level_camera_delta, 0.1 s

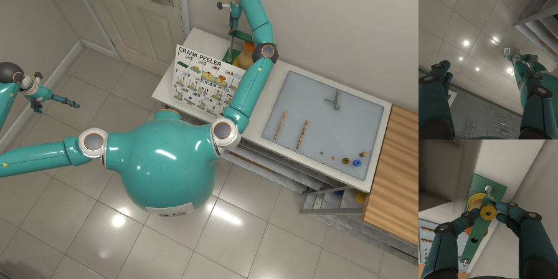R 115 868 823, -1 100 -1, 1 1 100, 27, tips 0 -23 146, 12 21 147, -12 22 146. L -620 855 409, 0 100 0, 100 0 9, 126, tips 0 75 145, 12 -74 147, -12 -74 147. Base. Camera 1131, 0 95 30, 100 0 0

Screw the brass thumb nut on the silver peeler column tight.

R500500500500500500495t500500499i500494500m500495500
